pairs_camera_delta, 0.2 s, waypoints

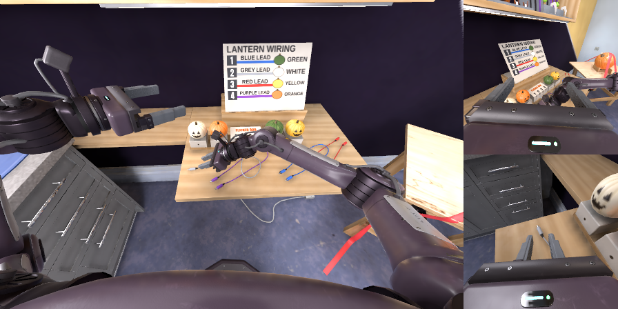R -117 33 635, -79 29 54, 17 -75 64, 32. L -152 -126 356, 70 -40 59, 70 57 -44, 110. Base. Camera 568, 0 -65 -76

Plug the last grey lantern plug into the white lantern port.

R: position x=-5 y=+7 z=+5 rotation rx=-0.1 ry=-0.1 rz=-0.1 | L: position x=+0 y=+0 z=+0 rotation rx=+0.1 ry=+0.0 rz=+0.0 | base forward=+0 left=+0 turn_left=+0.0
